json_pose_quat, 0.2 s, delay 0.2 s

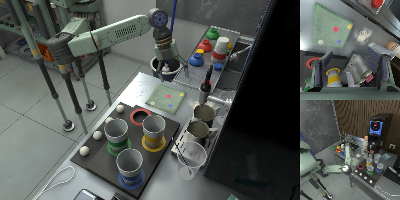R 759 -54 954, 41 -6 -91, 81 49 33, 94. Base. Camera 1066 -709 1578, -37 57 -73, 84 55 0
{"arm": {"position": [0.759, -0.054, 0.954], "rotation": [0.195, 0.500, 0.840, 0.081], "gripper": 0.094}, "base": [0.000, 0.000, 0.000]}

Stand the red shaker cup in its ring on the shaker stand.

{"arm": {"position": [0.763, 0.046, 0.948], "rotation": [0.060, 0.545, 0.817, 0.178]}}
